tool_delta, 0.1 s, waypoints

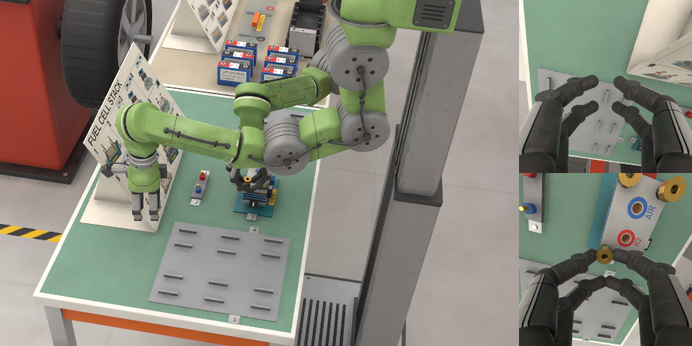R 33 1204 1278, 1 100 0, 99 -1 14, 14, tips 18 -16 146, 18 15 146, -18 5 142, -18 -6 142. L -197 1167 1141, 0 100 0, -5 0 100, 17, tips 18 17 147, 18 -16 147, -18 -16 147, -18 16 147. Base. Camera 1296, 3 67 74, 100 -5 0

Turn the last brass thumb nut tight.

R504489498501500580486t500517493i500479491m500489495r500511495 L500500500500500501501t500500500i500500500m500500500r500500500 B500500500
